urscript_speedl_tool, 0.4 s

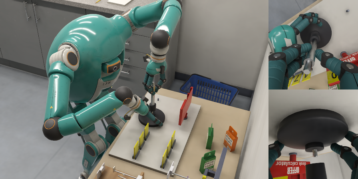R 83 952 1079, 51 77 39, -53 -7 85, 98, tips 0 -63 146, 12 64 147, -12 40 146. L 86 814 1080, -7 100 -5, 83 8 55, 4, tips 0 11 145, 12 -11 146, -12 -10 146. Base. Camera 985, 0 60 80, 100 0 0

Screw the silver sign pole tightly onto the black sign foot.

speedl(in_tool([-0.002, -0.001, 0.000, 0.01, 0.00, -0.01]), a=5) # right
rq_move(88) # right
set_thumb([0.000, 0.004, 0.000]) # right
set_index([0.000, -0.003, 0.000]) # right
set_middle([0.000, 0.000, 0.000]) # right
speedl(in_tool([0.000, 0.005, 0.027, 0.03, 0.00, 0.00]), a=5) # left
rq_move(255) # left
set_thumb([0.000, 0.000, 0.000]) # left
set_index([0.000, 0.000, 0.000]) # left
set_middle([0.000, 0.000, 0.000]) # left
set_base([0.000, 0.000, 0.000])
